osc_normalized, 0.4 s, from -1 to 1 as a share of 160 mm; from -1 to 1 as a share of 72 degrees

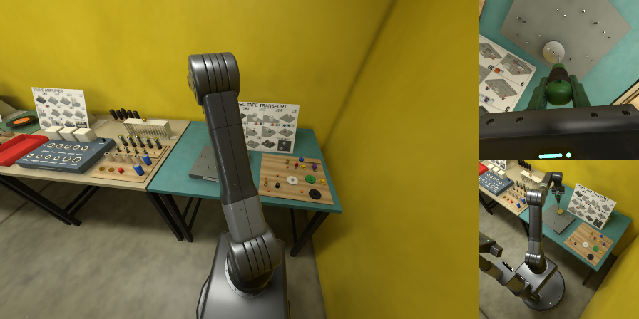R 621 235 1080, 0 0 -100, -64 77 0, 31. Base. Head 8 43. Camera -87 13 1527, 72 10 -69, 14 -99 0

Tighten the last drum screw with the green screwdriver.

[-0.002, 0.003, 0.042, -0.001, 0.000, 0.011, 0.60, 0.000, 0.000, 0.000, 0.000, 0.000]
